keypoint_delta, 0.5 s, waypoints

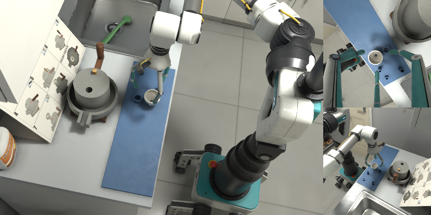R 79 1028 640, -4 99 -10, -28 8 96, 87, tips 0 -50 200, 43 25 200, -43 25 200. Base. Camera 1932, 10 87 48, 99 -11 0

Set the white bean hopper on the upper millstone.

R503519484513510519511493529t500500500i500500500m500500500 B500500500
